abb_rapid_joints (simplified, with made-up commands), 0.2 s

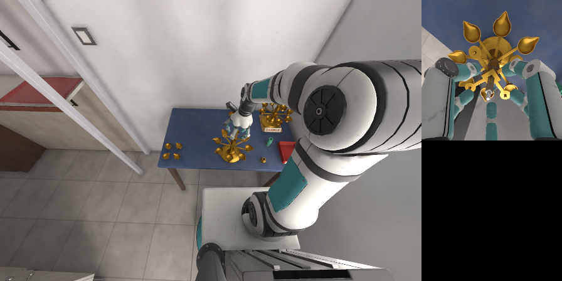R joints -3 5 126 7 49 103, 464 42 240, 0 9 -100, -25 -96 -9, 62, tips 0 -40 147, 36 -12 147, 23 31 147, -23 31 147, -37 -12 147. Torso joints 692. Base. Camera 12 186 846, 55 -1 -84, -1 -100 0
MoveAbsJ [-2.5,5.2,125.8,7.1,48.7,102.5], v10, fine, tool0;
g_MoveTo 62.0;
Set_thumb [0.0,-39.6,147.0];
Set_index [36.4,-11.9,146.9];
Set_middle [22.7,31.4,147.0];
Set_ring [-22.9,31.0,146.6];
Set_little [-36.9,-11.7,146.6];
Set_torso [692.1];
Set_base [0.0,0.0,0.0];

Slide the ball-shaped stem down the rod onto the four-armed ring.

MoveAbsJ [-1.0,1.1,124.6,5.8,54.0,103.2], v200, fine, tool0;
g_MoveTo 64.1;
Set_thumb [0.0,-40.2,146.9];
Set_index [37.4,-12.3,146.9];
Set_middle [23.6,32.3,146.9];
Set_ring [-23.7,31.9,146.5];
Set_little [-38.2,-12.0,146.6];
Set_base [0.0,-0.1,0.0];
